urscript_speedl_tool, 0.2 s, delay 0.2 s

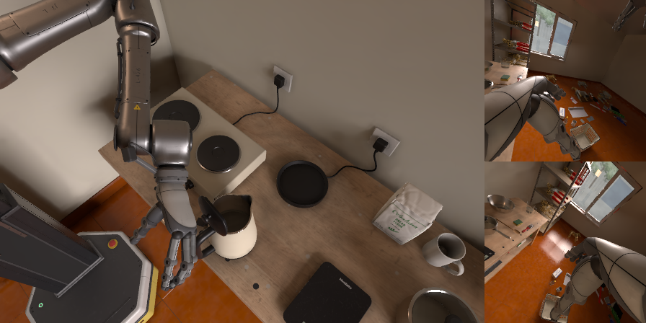R -223 310 -161, 0 100 0, 73 0 -69, 104, tips 9 -10 133, 25 112 135, 7 113 135, -11 113 131. L -182 590 146, -51 58 -64, -72 11 68, 104, tips 9 10 133, 25 -112 135, 6 -113 135, -11 -113 131. Camera 1790, -1 85 52, 100 1 0

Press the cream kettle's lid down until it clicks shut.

speedl(in_tool([0.000, 0.000, 0.000, 0.00, 0.00, 0.00]), a=5) # right
rq_move(0) # right
set_thumb([0.000, 0.000, 0.000]) # right
set_index([0.000, 0.000, 0.000]) # right
set_middle([0.000, 0.000, 0.000]) # right
set_ring([0.000, 0.000, 0.000]) # right
speedl(in_tool([-0.091, 0.126, -0.006, 0.47, 0.62, -0.40]), a=5) # left
rq_move(0) # left
set_thumb([0.000, 0.000, 0.000]) # left
set_index([0.000, 0.000, 0.000]) # left
set_middle([0.000, 0.000, 0.000]) # left
set_ring([0.000, 0.000, 0.000]) # left
